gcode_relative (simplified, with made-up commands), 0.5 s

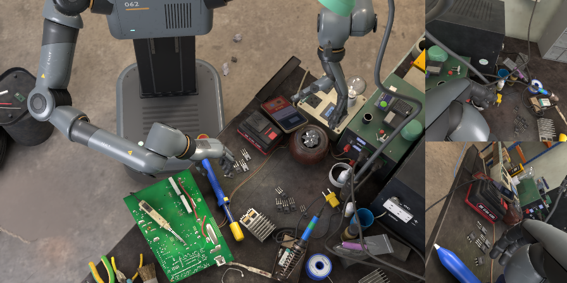R 477 117 68, 31 17 -93, -33 94 6, 36, tips 17 21 124, 26 73 125, 6 73 124, -15 73 121. L 422 371 261, 42 -60 -68, -44 -79 42, 96, tips 17 13 122, 29 -106 123, 6 -107 125, -18 -107 121. Camera 1071 32 1545, -41 5 -91, 8 100 2

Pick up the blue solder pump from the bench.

T1 G91 G1 X5.1 Y0.4 Z-11.0
